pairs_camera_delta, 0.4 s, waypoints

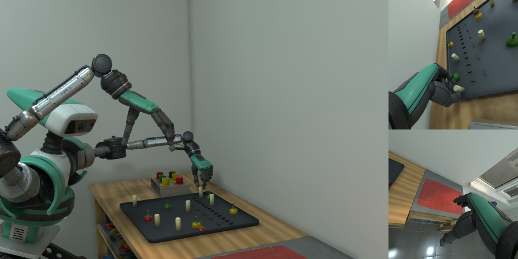R -122 29 1208, 3 99 13, 100 -3 3, 96, tips 15 -12 123, 21 106 124, 4 106 125, -13 107 122, -28 104 102. L 29 246 2061, 4 99 14, -61 -9 79, 16, tips 15 -25 125, 16 -69 126, 6 -43 75, -10 -40 66, -21 -40 59. Base. Camera 579, -3 -99 -13

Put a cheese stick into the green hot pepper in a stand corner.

R: position x=+0 y=+0 z=+0 | L: position x=+0 y=+6 z=+1 grip=-12 thumb thumb_x=+0 thumb_y=-8 thumb_z=+0 index index_x=+0 index_y=+12 index_z=-1 middle middle_x=+0 middle_y=+0 middle_z=+0 ring ring_x=+0 ring_y=+0 ring_z=+0 little little_x=+0 little_y=+1 little_z=+0 | base forward=+0 left=+0 turn_left=+0.0
